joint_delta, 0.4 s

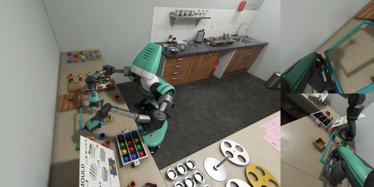R joints 107 43 -74 92 105 -72 -28, 585 -80 69, -1 0 -100, 26 97 -1, 0, tips 18 36 106, 19 56 108, 7 45 63, -10 43 56, -22 41 51. L joints 118 39 -88 85 75 -66 34, 694 126 74, 0 1 -100, -96 26 0, 16, tips 18 -25 107, 17 -67 107, 6 -45 63, -10 -43 56, -22 -41 51. Torso joints 96. Base. Camera 773 707 854, -48 -60 -64, -81 58 7

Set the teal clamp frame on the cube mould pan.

R518486472634452555652501t501506498i502492496m500500500r500500500l500500500 L495673517674509486498485t500492497i501508497m500500500r500500500l501501501 T499 B500500500
